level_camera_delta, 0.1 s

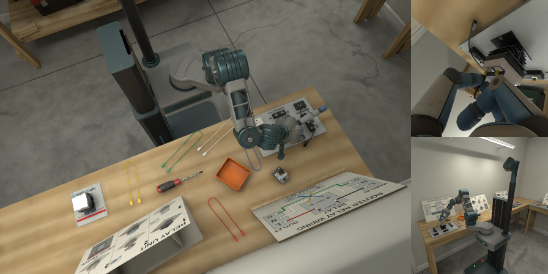R 297 1030 454, 59 68 43, -49 -11 86, 1, tips 0 -7 155, -24 0 99, 0 13 156, -126 0 136. Base. Camera 1996, -7 92 38, 100 7 0

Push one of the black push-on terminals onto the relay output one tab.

R499504500500500500499t500512493i500500501m500487493r500500499
